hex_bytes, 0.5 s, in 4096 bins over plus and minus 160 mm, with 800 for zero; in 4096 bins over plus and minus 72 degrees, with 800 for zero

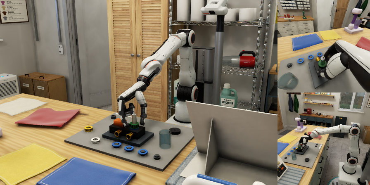R -31 486 1163, 14 86 -49, -96 0 -28, 30, tips 21 30 176, 21 103 178, 9 61 100, -14 58 86, -31 56 78. Base. Camera 578, -1 29 96, 100 2 0

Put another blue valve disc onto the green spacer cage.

88F7FF75581E7FE7CFC6B80080080080080080080080D8238037E284F8047F0843800800800
